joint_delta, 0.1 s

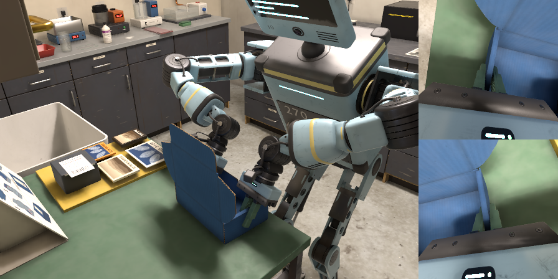R joints 126 28 -113 119 46 -77 106, 536 -110 881, 64 -5 -77, -8 -100 0, 9. L joints 138 29 -123 115 61 -57 93, 548 118 889, 52 -6 -85, -9 -100 1, 13. Torso joints 389. Base. Camera 1094 653 1562, -56 -68 -48, -75 66 -5

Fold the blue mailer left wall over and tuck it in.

R498498498500494498503491 L498495494495505495493494
